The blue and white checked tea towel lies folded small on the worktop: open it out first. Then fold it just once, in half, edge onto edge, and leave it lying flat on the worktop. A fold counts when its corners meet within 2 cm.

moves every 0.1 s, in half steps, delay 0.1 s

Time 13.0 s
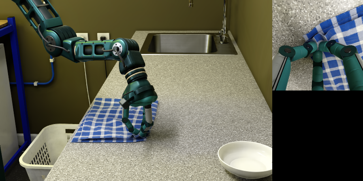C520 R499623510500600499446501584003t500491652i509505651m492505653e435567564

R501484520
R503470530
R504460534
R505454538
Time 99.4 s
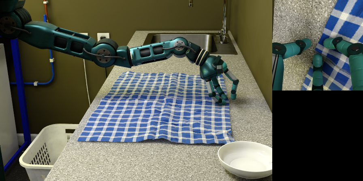C520 R575623571543589483417547532026t500479652i518510652m482511652e469584591

Rt500505500i496498500m503498501
Rt500505500i496498500m503498501
Rt500505500i496498500m503498501
Rt500505500i496498500m504498500
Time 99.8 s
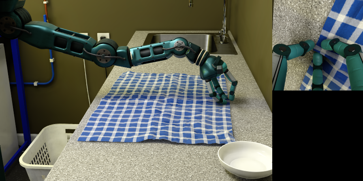C520 R575623571543589483417546532015t500485652i514508652m486508652e469585591

Rt500505500i496498500m504498500
Rt500505500i496498500m504498500
Rt500505500i496498500m504498500
Rt500505500i495497500m505497500
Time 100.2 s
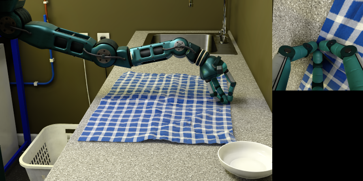C520 R575623571543589483417546532005t500491653i510506653m490506653e469585591

Rt500506499m501499499
Rt500502499i493496499
Ri492496498
R500504500t500503499i494497498
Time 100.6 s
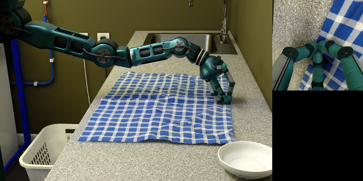C520 R575623571543589483417546532002t500493654i507504654m489507653e469585591

Rt500508497i492496495m508495496
Rt500512494i487493491m513492493
Rt500514492i484491488m517490490
hold
hold
R500504500
hold
hold
R500506500
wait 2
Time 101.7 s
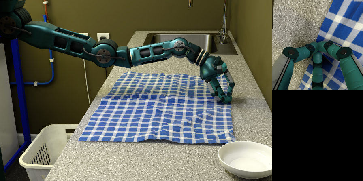C520 R575623571543588483417547532001t500494653i506504654m489506653e469585591

R500508500
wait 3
R492498500500500502500
R480486503503500503500
R470470505503500505500
R464458504503500505500
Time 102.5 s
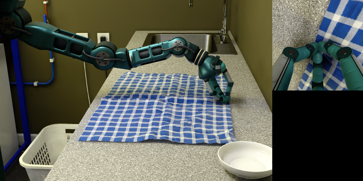C520 R572622571542589484417545532000t500494653i506504653m489506653e467590591

R462454505504500507500
R464460506504500507500
R479474505
R490492502
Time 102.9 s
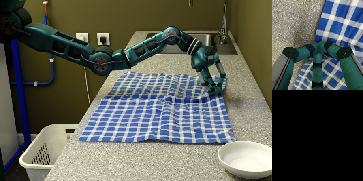C520 R564613572538591486415541533000t500494653i506504653m489506653e466593591

hold
hold
hold
R484494502502500502500
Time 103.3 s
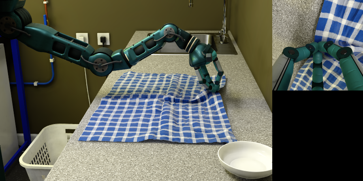C520 R564613572538592486415540533000t500494653i506504653m489506653e466593591

R466488504503500505500
R450484505504500507500
R444482507504502507500
R440484508504502507500
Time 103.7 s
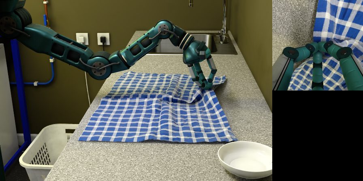C520 R554610573534593488413536535000t500494653i506504653m489506653e464597591

R441484509504500507500
R446484508504500507500
R456486504504502507500
R476492501
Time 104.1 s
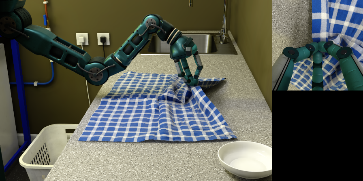C520 R543607575530595491412531536000t500494653i506504653m489506653e461601591

R492498502
hold
hold
R500500500
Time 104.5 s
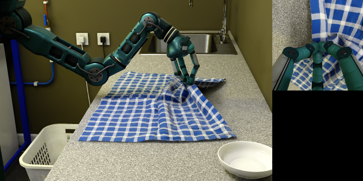C520 R542606575529595491412530536000t500494653i506504653m489506653e461602591

hold
R500496500
R500486500e500486500
R500470500e500470500
R500456500e500458500
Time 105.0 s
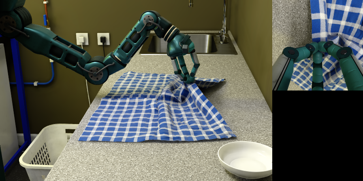C520 R542604575529595491412530536000t500494653i506504653m489506653e461600591

R498448500e504452499
R498448500e504452499
R500454500e502456500
R500458500e500458500
